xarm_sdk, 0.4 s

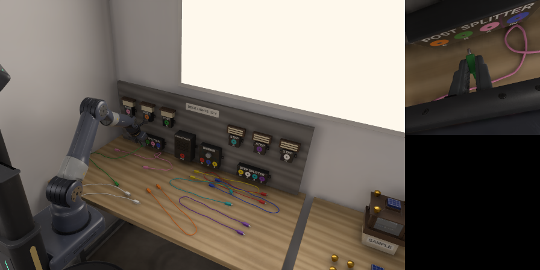R 693 91 71, 48 0 -88, 0 -100 0, 12. Base. Camera -563 -925 1037, 78 38 -49, 46 -89 4
arm.set_servo_cartesian([693.3, 91.1, 70.5, 180.0, -28.5, 0.0])
arm.set_gripper_position(92)
base.move(0.0, 0.0, 0.0)

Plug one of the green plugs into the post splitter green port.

arm.set_servo_cartesian([717.1, 93.5, 67.4, 180.1, -28.5, -0.1])
arm.set_gripper_position(3)
